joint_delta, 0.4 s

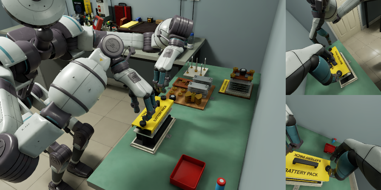R joints 111 37 -56 119 49 -114 78, 723 -112 179, 0 1 -100, 95 -31 0, 32, tips 21 31 153, 34 84 155, 9 84 155. L joints 111 39 -54 97 103 -87 -35, 730 83 185, 0 -1 -100, 4 100 -1, 32, tips 21 -31 153, 33 -84 155, 9 -84 154. Torso joints 265. Base. Camera 1040 -680 674, -40 74 -54, 89 45 -5

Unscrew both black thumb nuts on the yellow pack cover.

R688491256454630479838500t500500500i500500501m500500500 L509442492410576374261501t500500500i500500501m500500500 T502 B500500500
